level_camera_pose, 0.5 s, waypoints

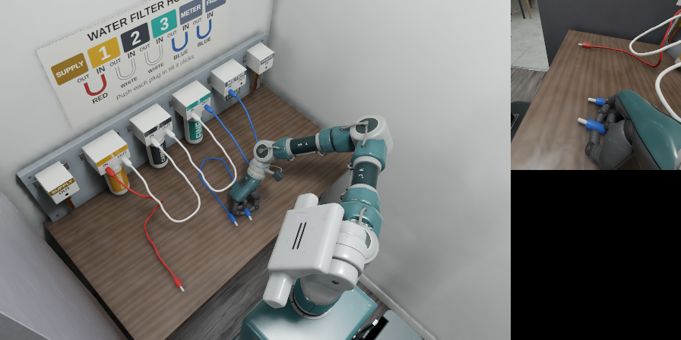R 77 1141 587, 19 90 -38, -90 0 -44, 2, tips 18 34 105, 19 58 106, 6 43 72, -10 40 64, -21 39 58. Base. Camera 1916, 8 83 55, 100 -9 0
R519785397519590462410500456002t500500500i500500500m500500500r500500500l500500500 B500500500

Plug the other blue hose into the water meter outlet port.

R522774401526592469417505445000t501518491i503483490m500500494r500500495l501501496
